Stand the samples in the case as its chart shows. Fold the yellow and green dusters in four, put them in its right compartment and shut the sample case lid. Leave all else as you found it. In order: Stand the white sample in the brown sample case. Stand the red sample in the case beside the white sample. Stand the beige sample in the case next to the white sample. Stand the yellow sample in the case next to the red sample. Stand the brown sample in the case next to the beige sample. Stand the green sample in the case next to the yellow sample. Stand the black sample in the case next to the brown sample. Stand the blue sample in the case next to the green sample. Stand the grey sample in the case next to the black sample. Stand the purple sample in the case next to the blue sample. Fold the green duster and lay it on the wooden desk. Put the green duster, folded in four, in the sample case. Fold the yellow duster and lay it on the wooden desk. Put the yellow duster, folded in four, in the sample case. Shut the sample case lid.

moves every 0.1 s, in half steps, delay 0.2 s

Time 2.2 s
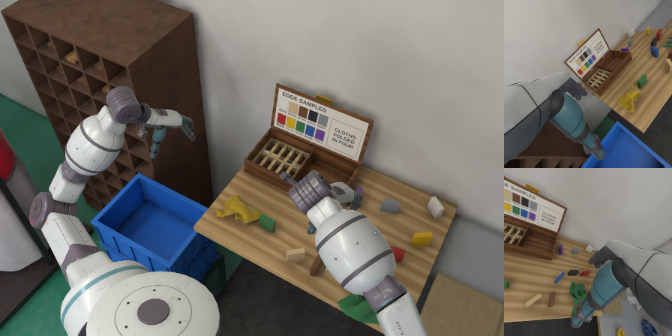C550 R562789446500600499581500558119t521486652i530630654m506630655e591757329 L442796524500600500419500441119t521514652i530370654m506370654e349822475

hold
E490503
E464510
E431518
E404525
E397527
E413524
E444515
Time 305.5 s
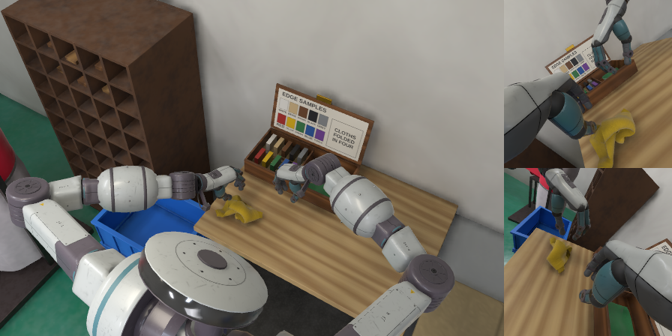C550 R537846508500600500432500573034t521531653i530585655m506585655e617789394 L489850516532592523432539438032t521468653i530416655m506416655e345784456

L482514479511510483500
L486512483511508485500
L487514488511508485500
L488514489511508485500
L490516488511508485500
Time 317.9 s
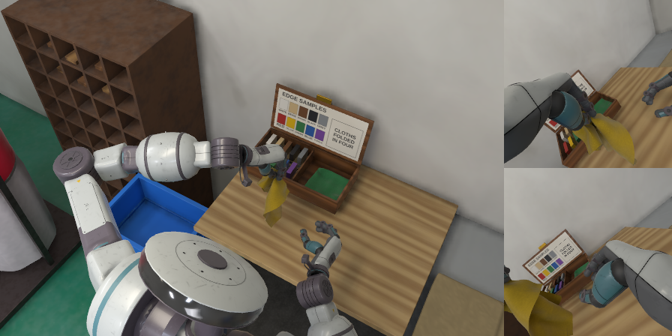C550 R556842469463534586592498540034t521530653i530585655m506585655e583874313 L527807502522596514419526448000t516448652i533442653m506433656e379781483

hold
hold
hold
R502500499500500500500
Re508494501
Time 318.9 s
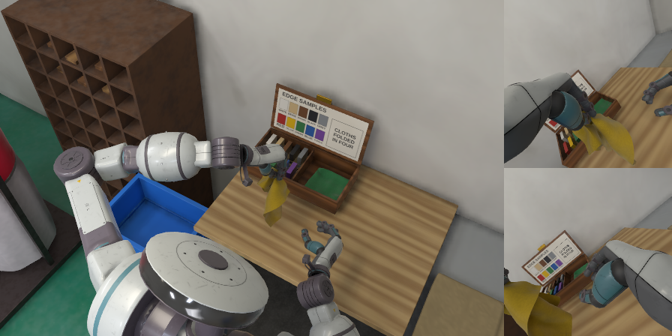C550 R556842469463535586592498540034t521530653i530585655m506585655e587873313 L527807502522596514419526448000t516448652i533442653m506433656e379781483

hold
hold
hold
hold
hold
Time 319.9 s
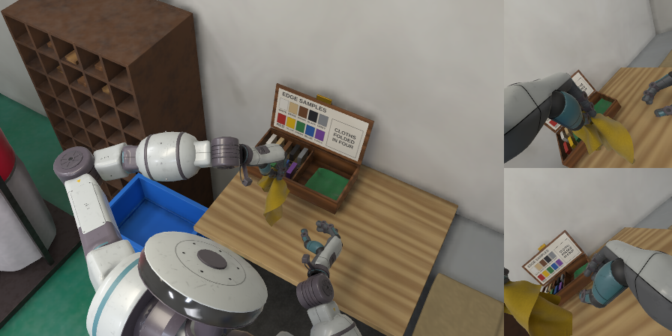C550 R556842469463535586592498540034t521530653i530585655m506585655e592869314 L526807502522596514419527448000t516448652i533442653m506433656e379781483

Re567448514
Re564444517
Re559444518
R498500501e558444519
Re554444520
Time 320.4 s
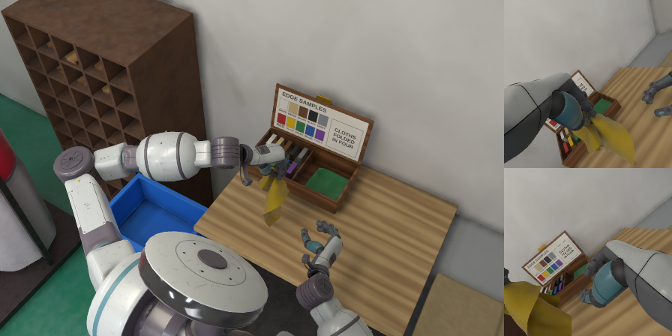C550 R556842469463534586592498540034t521530653i530585655m506585655e608856317 L526807502522596514419527448000t516448652i533442653m506433656e379781483

Re551442520
Re548442520
Re545442522
Re543444524
Re539444525
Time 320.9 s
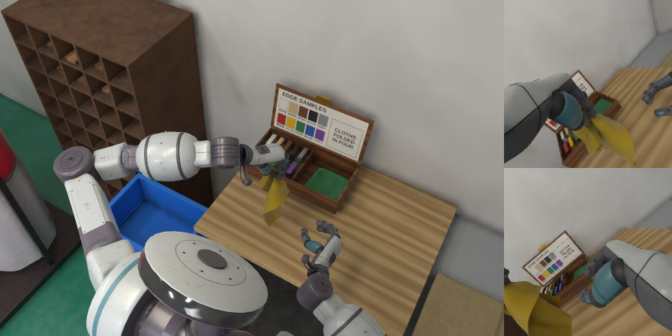C550 R556842469463534586592498540034t521530653i530585655m506585655e620842323 L526807502522596514419526448000t516448652i533442653m506433656e379781483

Re536444524
Re535442526
Re533442527
Re529444528
Re523450525
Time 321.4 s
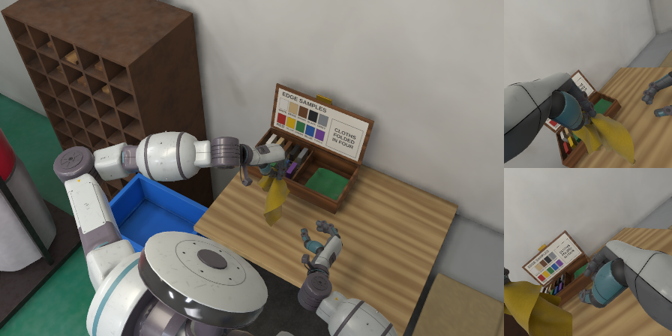C550 R556842469463534586592498540034t521530653i530585655m506585655e628829329 L526807502522596514419526448000t516448652i533442653m506433656e379781483

hold
hold
hold
hold
hold
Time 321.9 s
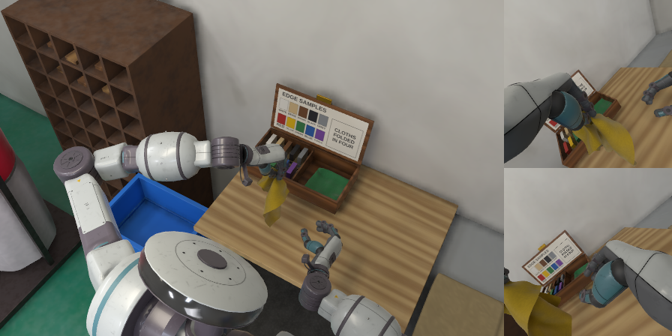C550 R556842469463535586592498540034t521530653i530585655m506585655e631823332 L526807502522596514419526448000t516448652i533442653m506433656e379781483

hold
hold
hold
hold
hold
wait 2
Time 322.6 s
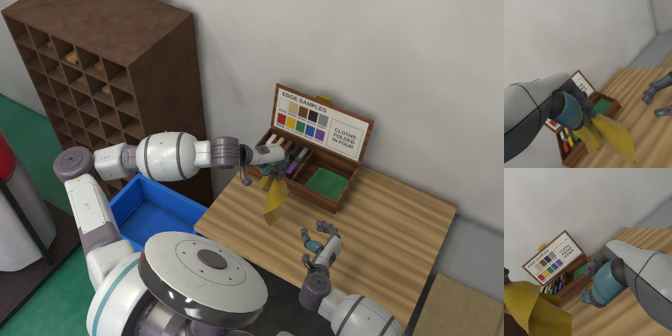C550 R556842469463535586592498540034t521530653i530585655m506585655e631823332 L526807502522596514419526448000t516448652i533442653m506433656e379781483

Rt500502500i500499500m500499500
R498496501500498500500t500504500i500498500 L500498500500506500500
R497492503t500507499i500496499m500498499e500506494 L501496502500510500500
R497486503500496500500t500501500i500499500m500499500e496510493 L503494503500516500500
R495486504501494502500e495512491 L503494503500522500500
R495480507501494502500e498506491 L503492503500528500500
R492478506501492502500e498504494 L503490503500530500500
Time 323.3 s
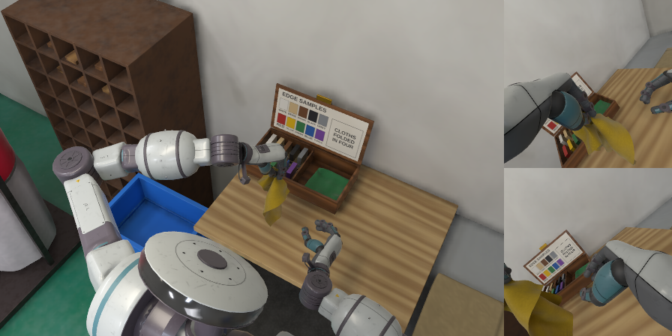C550 R555841470462535585591498542027t521535653i530582654m506583654e631823331 L527807502523596513415526454000t516448652i533442653m506433656e378781483

R492474506500492500500e499502496 L504490505499532498500
R494478505500492500500e500502497 L504492505499532498500
R494476508501492502500 L505490503499532498500
R494478508501492502500 L505490503500532500500
R494476508500492500500 L505490503500532500500
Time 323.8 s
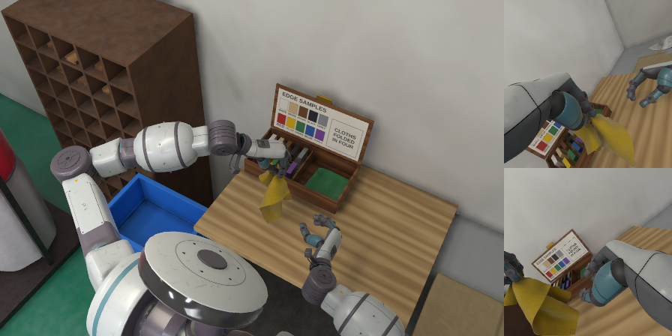C550 R553835471456534583588499547029t521533653i530583655m506583655e631824330 L528805502525596507406526477000t515447652i533443653m506433656e378779483

R492478506500492500500 L505490503500532500500
R494478505501492502500 L505490503499534498500
R495478507501492502500 L505490503499534498500
R494476508500492500500 L505490503500532500500e529506512
R494476508500492500500 L505490503498532501500e533502514
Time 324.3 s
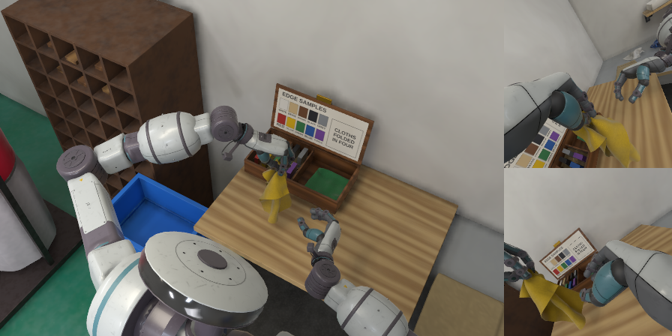C550 R551829473449533580584499554029t521533653i530583655m506583655e632821331 L529802503527596499404527508000t515447652i533443653m506433656e383782485

R492476506501492502500 L505490503498532501500
R494478508501492502500 L507492502498532501500
R494476508500492500500 L507492502500532500500
R494476508500492500500e511474509 L505492503500532500500
R492476506501492502500 L505492503501532502500
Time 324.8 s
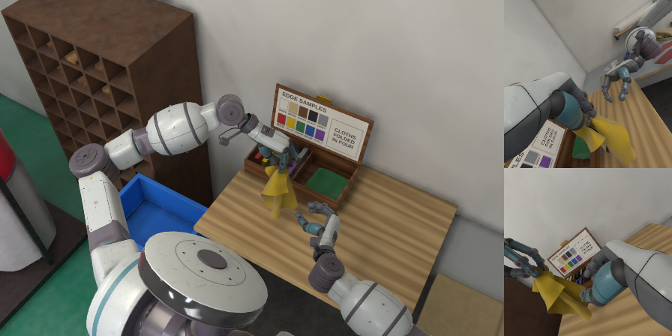C550 R549824475445532577581499559029t521533653i530583655m506583655e633818333 L530799503526596492409527532000t515447652i533443652m506433657e390783488

R492476506501492502500 L507488502501532502500
R494478505500492500500 L508490501500532503500
R495476507500492500500 L508490504498532501500e551494514
R494478508500492500500 L507492505498532501500
R494476508501492502500 L507490502501532502500
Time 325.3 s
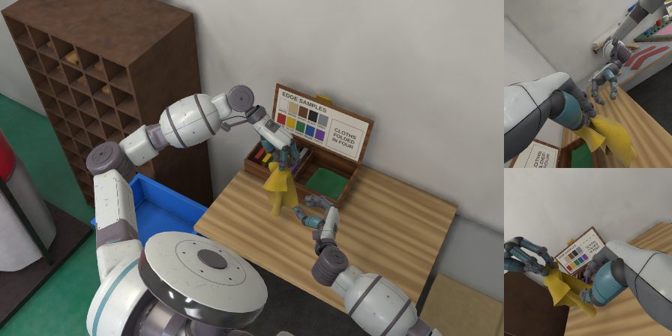C550 R547818476439532572576499565029t521533653i530583655m506583655e635812335 L532797503522596485423527558000t515447651i533443652m506433657e405785493

R492478506500492500500 L506492500501532502500
R494476508500492500500 L507490502501532502500
R494476508500492500500 L507490502500532503500
R494478508500492503500 L508490501500532503500
R494478505501492502500e508476506 L507492502501530502500
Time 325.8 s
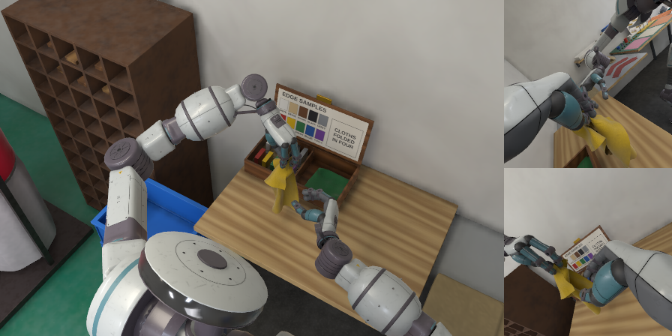C550 R545812478434532569572499569029t521533653i530583655m506583655e636808337 L532795503517596480440527575000t515447651i533444652m506433657e415784495

R495480504500494500500e505476506 L507494502501526502500e546486505
R495486504500494500500e504482505 L504494502501520502500
R495490504 L503492500501516502500
R498498501
Li496512494
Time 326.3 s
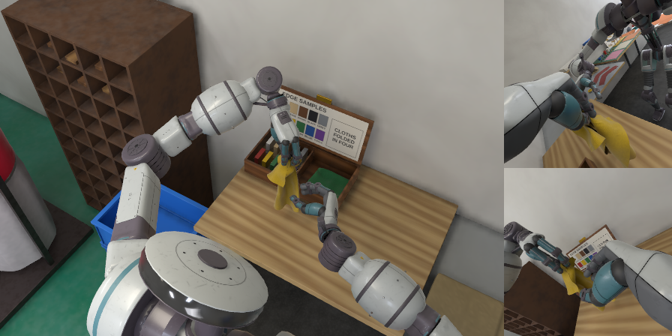C550 R544807480430531564568500574029t521533653i530583655m506583655e638803339 L534792504512597476461526588000t515447651i533444652m506432657e429781496

hold
Li497513493
Li500516492
Lt513473489
hold
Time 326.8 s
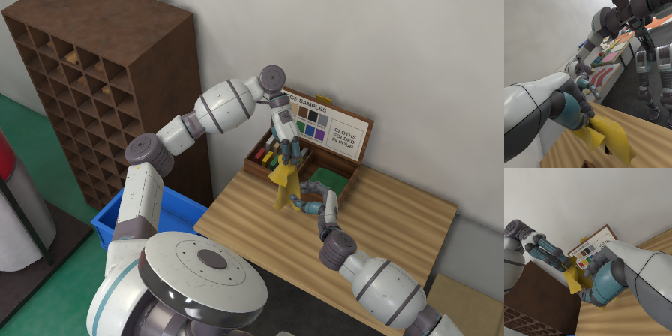C550 R544807480430531564567500574029t521533653i530583655m506583655e638803339 L534792504510597476463526589000t512446651i528442653m506432657e429781496

hold
hold
hold
hold
hold
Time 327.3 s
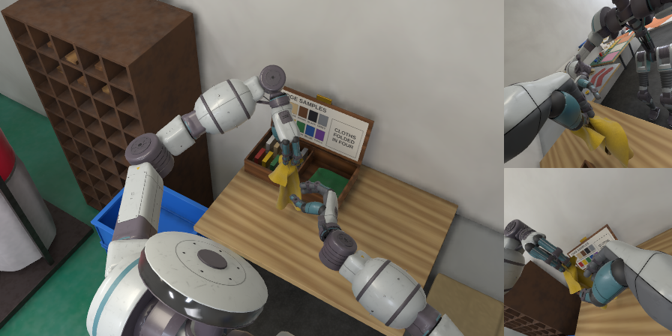C550 R544807480430531564567500574029t521533653i530583655m506583655e638803339 L534792504510597476463526589000t512446651i528442653m506432657e430781496

hold
hold
hold
hold
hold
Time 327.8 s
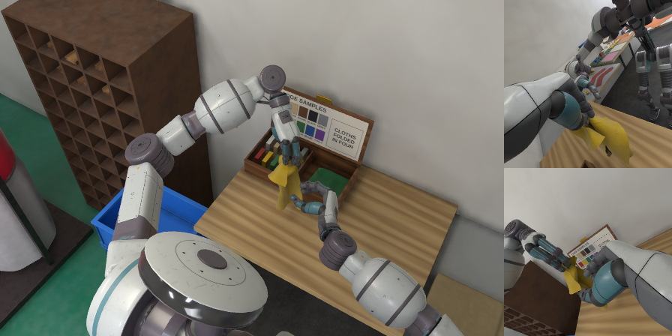C550 R544807480430531564567500574029t521533653i530583655m506583655e638803339 L534792504510597476463526589000t512446651i528442653m506432657e430781496

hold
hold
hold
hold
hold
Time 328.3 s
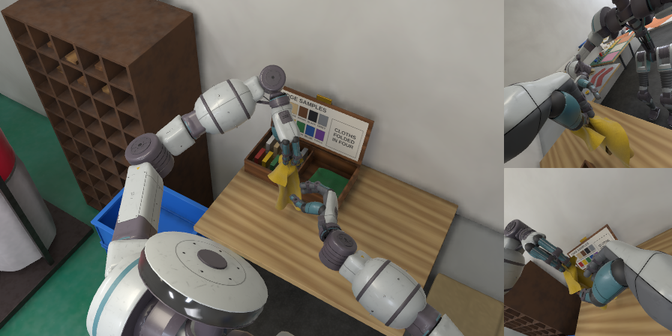C550 R544807480430531564567500574029t521533653i530583655m506583655e638803339 L534792504510597476463526589000t512446651i528442653m506432657e429781496

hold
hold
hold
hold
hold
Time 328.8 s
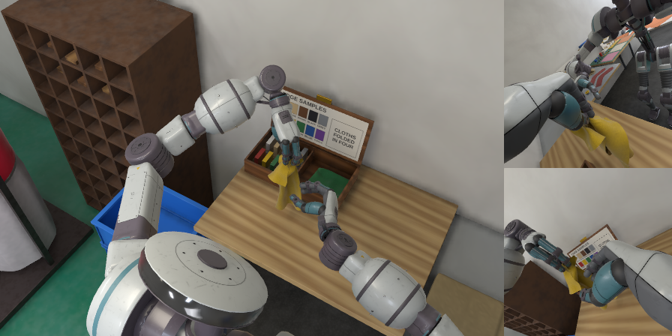C550 R544807480430531564567500574029t521533653i530583655m506583655e638803339 L534792504510597476463526589000t512446651i528442653m506432657e429781496

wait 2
R497500503
R497502505
R493504511
R492506512
R490506516
R491506518
R489506517
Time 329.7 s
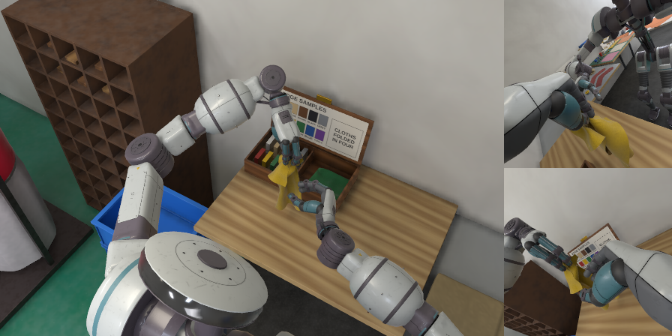C550 R542808482430531564567500574029t521533653i530583655m506583655e637804341 L534792504510597477463526589000t512446651i528442653m506432657e429781496

R489506517
R489508517
R489508517e494504521
R487506516
R486504514
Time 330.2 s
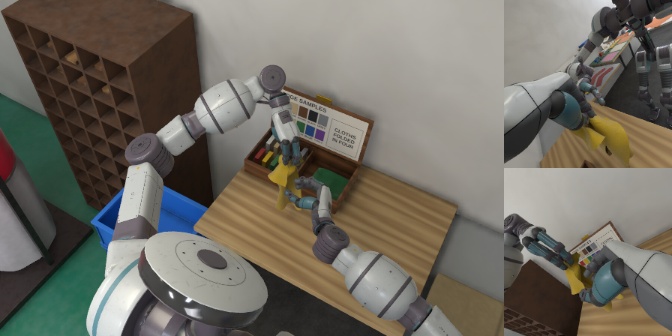C550 R539809487430531564567500574029t521533653i530583655m506583655e635807347 L534792504510597477463526589000t512446651i528442653m506432657e429781496

R485504513
R482504513
R482502510
R481504508
R480502501
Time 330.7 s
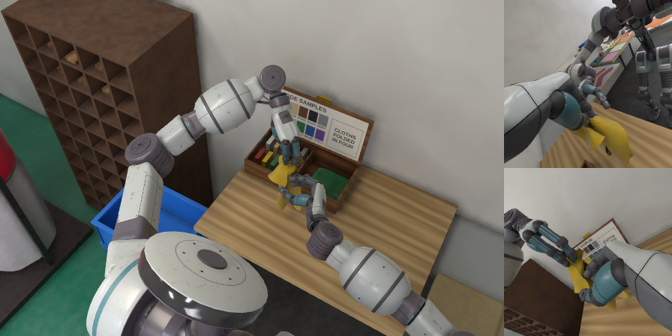C550 R535810490430531564567500574029t521533653i530583655m506583655e633809353 L534792504510597476463526589000t512446651i528442653m506432657e429781496

R480502498e496504514
R482500500
R484502506
R487502506
R491502505
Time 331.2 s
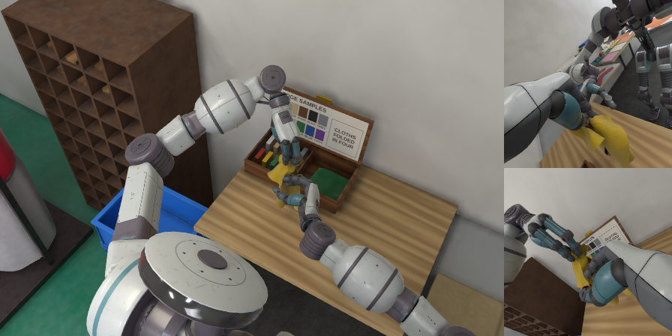C550 R530811490430531564567500574029t521533653i530583655m506583655e631811357 L534792504510597477463526589000t512446651i528442653m506432657e430781496

hold
hold
hold
hold
hold
hold
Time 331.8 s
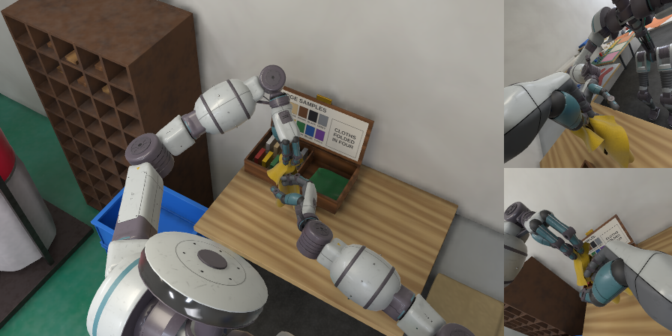C550 R529811491430531564567500574029t521533653i530583655m506583655e630811358 L534792504510597476463526589000t512446651i528442653m506432657e430781497

hold
R497498500
hold
R494496500
R493496498
R490496498
R489496499
R488496502
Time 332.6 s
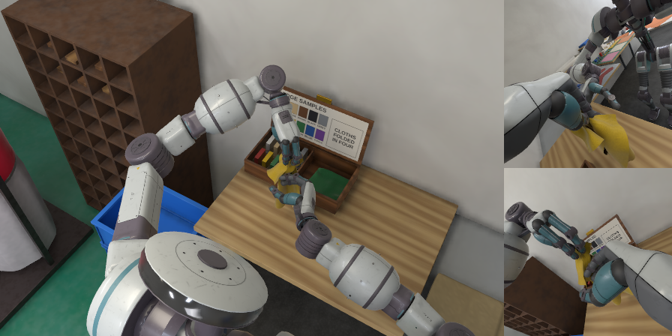C550 R528810491430531564567500574029t521533653i530583655m506583655e630812359 L534792504510597476463526589000t512446651i528442653m506432657e430781497

R488496505
R490496506
R492498506
R495498504e499494508
R497500503
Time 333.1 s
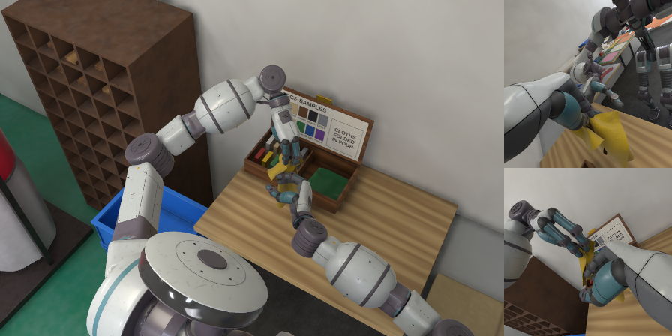C550 R525809492430531564567500574029t521533653i530583655m506583655e629812361 L534792504510597476463526589000t512446651i528442653m506432657e430781497

R498498501
hold
hold
hold
hold
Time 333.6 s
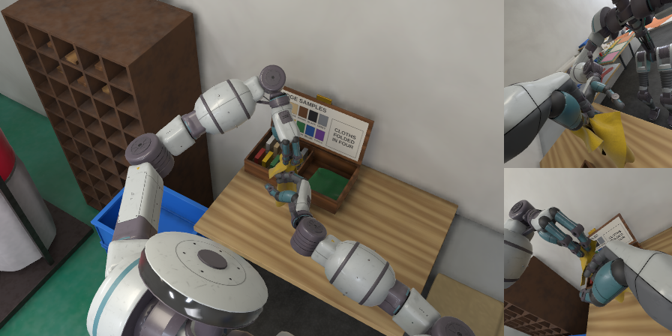C550 R525809492430531564567500574029t521533653i530583655m506583655e629811362 L534792504510597476463526589000t512446651i528442653m506432657e430781497

hold
hold
hold
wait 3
R497498500491504508500
R496496501484506516500
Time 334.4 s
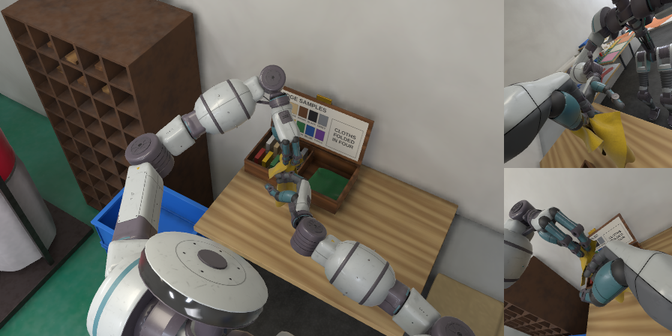C550 R525809492430531564567500574029t521533653i530583655m506583655e629811362 L534792504510597476463526589000t512446651i528442653m506432657e429781497

R494494502480508520500
R495496504477510519500e497482524
R495494504477510519500
R497492503477510519500
R497494503477510519500
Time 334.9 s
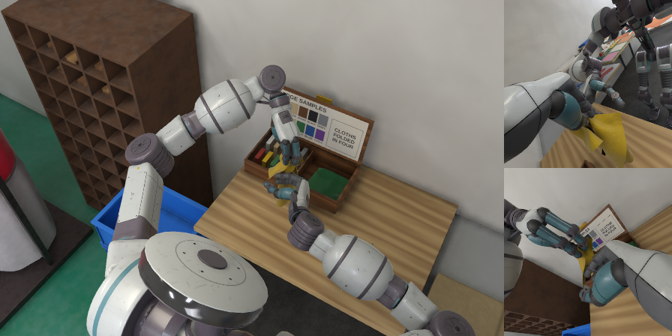C550 R524808493430530564571520568029t521533653i530583655m506583655e628810366 L534792504510597476463526589000t512446651i528442653m506432657e430781497

R497492503477510519500e495482525
R497494505477508519500e497480524
R497494505479508518500
R498494504479508518500
R498494504477510519500
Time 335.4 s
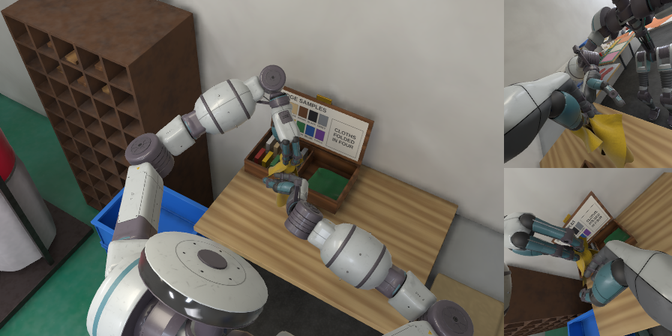C550 R523807494429531564570547554029t521533653i530583655m506583655e626806373 L534792504510597476463526589000t512446651i528442653m506432657e430781497

R500494506477510519500e494486521
R498496507477510519500
R500494506480510520500
R498496504480508520500
R500498503486504512500
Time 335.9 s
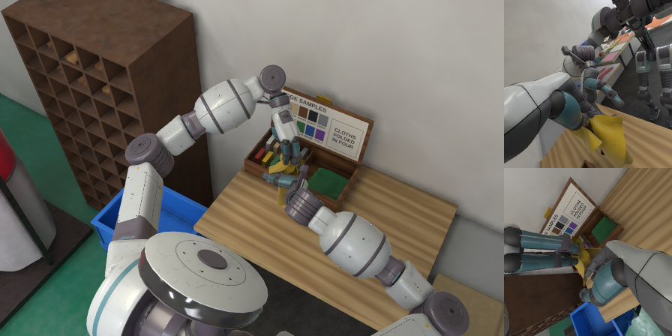C550 R523805495430530564564568537029t521533653i530583655m506583655e624804378 L534792504510597477463526589000t512446651i528442653m506432657e430781497

R498498501
hold
hold
hold
hold
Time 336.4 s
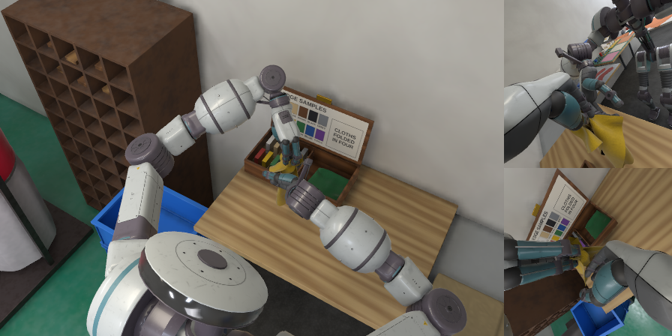C550 R523805495429531564561573532029t521533653i530583655m506583655e623804379 L534792504510597476463526589000t512446651i528442653m506432657e430781497

hold
hold
hold
hold
hold
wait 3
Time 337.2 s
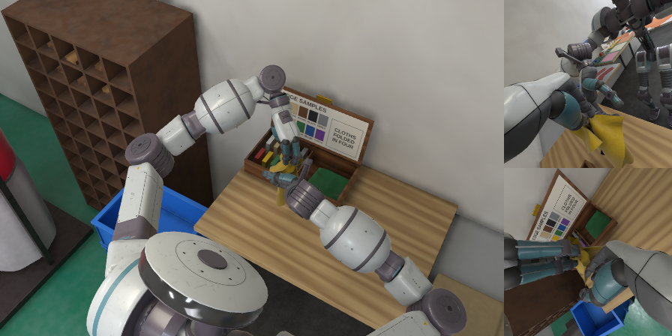C550 R523805495429531564561573532029t521533653i530583655m506583655e623804379 L534792504510597476463526589000t512446651i528442653m506432657e430781497

hold
R504500499503500497500t500498500i500501500m500501500
R509502495506498495500t500497500i500502500m500502500
R515502493509496492500e513494478
R518502490511496491500t500499500
R524502488512494487500
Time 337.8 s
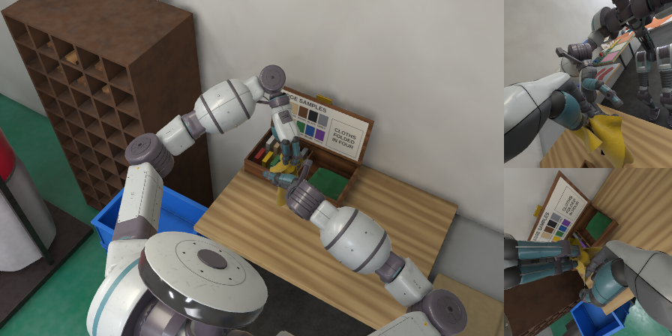C550 R524805495430531564562570534032t521531653i530584655m506585655e625804377 L534792504510597476463526589000t512446651i528442653m506432657e429781497

R525506487516494484500
R527504488517494486500
R525504487517494486500
R527502485517492486500
R525502487518492485500e519498458
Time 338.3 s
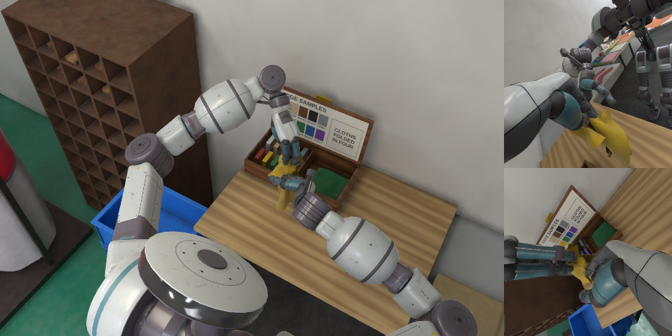C550 R529806492430531564567558546034t521531653i530585655m506585655e629804368 L534792504510597476463526589000t512446651i528442653m506432657e429781496

R525502487517494486500e516498457
R525504487516494484500
R524502488514494486500
R522506489514494488500
R516502491512496493500
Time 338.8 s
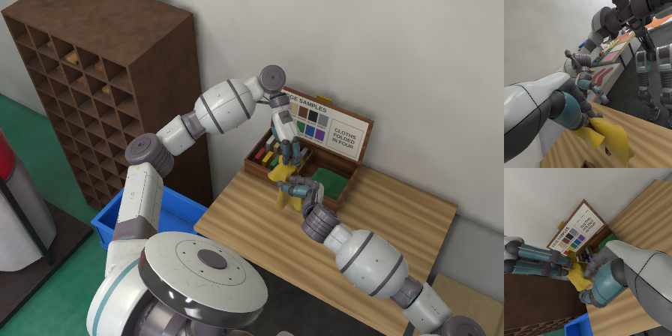C550 R536806488430531564571541557034t521531653i530585655m506585655e633804358 L534792504510597477463526589000t512446651i528442653m506432657e429781496

R513502494508496494500
hold
R503500500502500499500
hold
hold
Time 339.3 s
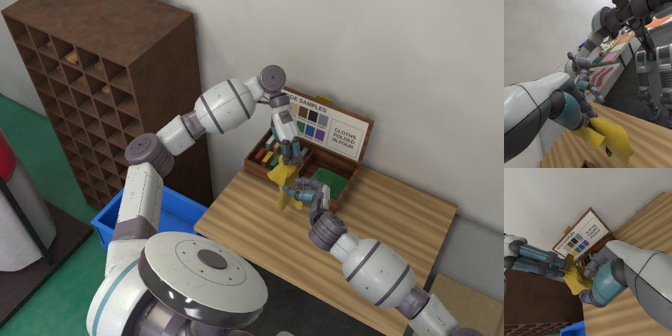C550 R539807487430531564571533562034t521531653i530585655m506585655e634805353 L534792504510597477463526589000t512446651i528442653m506432657e429781496

hold
hold
hold
hold
R498500501t500502500i500499500m500499500
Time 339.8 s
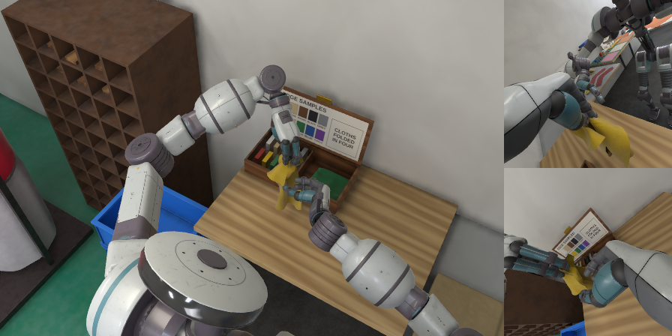C550 R539807487430531564571533562034t521531653i530585655m506585655e634805353 L534792504510597476463526589000t512446651i528442653m506432657e429781496

R497502503t500505500i500495500m500495500
R497504505t500506500
R495506507i500495500m500495500
R494506508t501507498i500495499m500498499
R492506509t500501500i500499500m500499500
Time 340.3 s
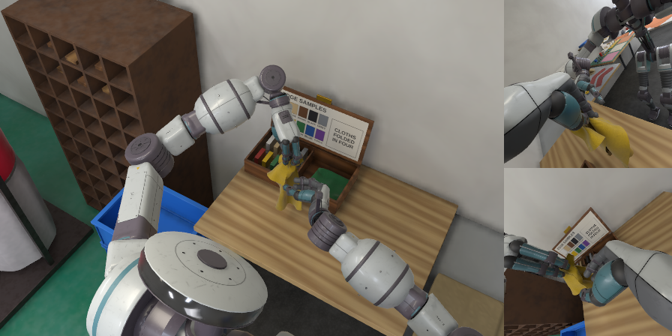C550 R539807488430531564571533562025t521536653i530581655m506581655e633806354 L534792504510597477463526589000t512446651i528442653m506432657e429781496

R492506509t500504499i500497499m500498499
R492506509t501510498i500493498m500496499
R492504509t500498500i500501500m500499500
R492504509m500501501e497498513
R492504509t499493502
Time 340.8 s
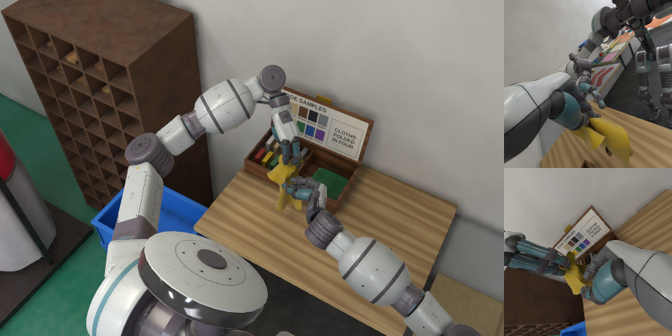C550 R537809490430531564571533562011t522544652i530574653m506577654e632808357 L534792504510597477463526589000t512446651i528442653m506432657e429781496

R491504508
R489504509
R489506509
R489506509
R491504508
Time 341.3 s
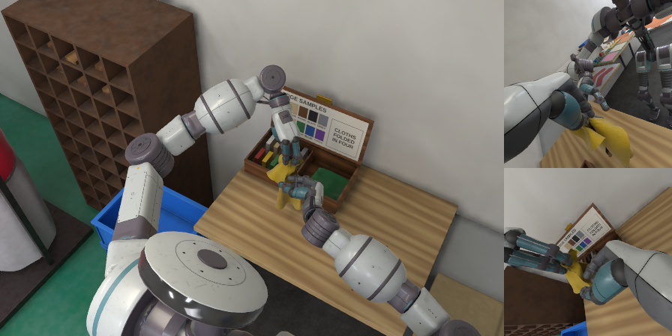C550 R535810492430531564571532562021t521537653i530579654m506579655e630808360 L534792504510597477463526589000t512446651i528442653m506432657e429781496

R491502508
R491504508
R491504508
R494504508
R495502507
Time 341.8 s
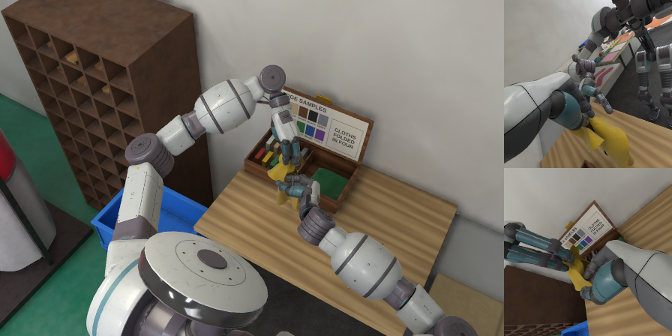C550 R532811494430531564571533562021t521537653i530579654m506579655e629810363 L534792504510597477463526589000t512446651i528442653m506432657e430781496

R495502504
hold
hold
R500500500
hold
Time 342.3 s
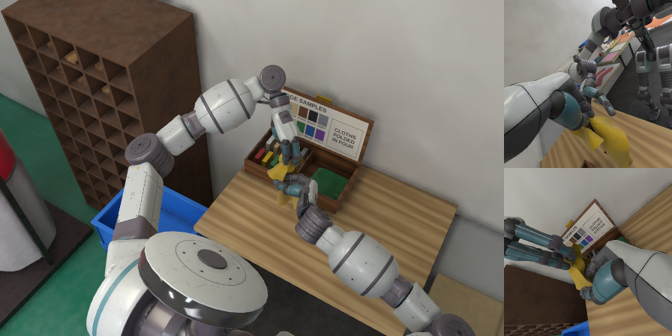C550 R531811495430531564571532562021t521537653i530579654m506579655e628811364 L534792504510597476463526589000t512446651i528442653m506432657e429781496

hold
hold
hold
hold
R498502501
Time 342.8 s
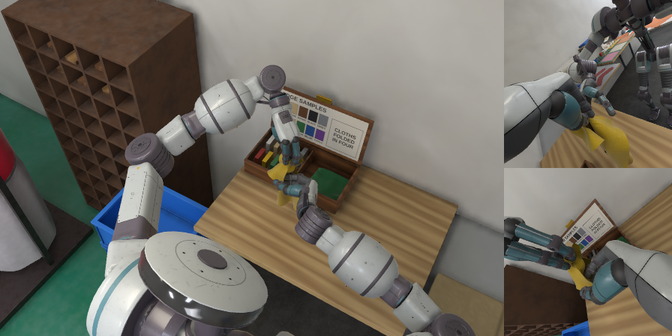C550 R531811495430531564571532562021t521537653i530579654m506579655e628811364 L534792504510597476463526589000t512446651i528442653m506432657e429781496

R495502504
R494502505500498500500
R493502504
hold
hold
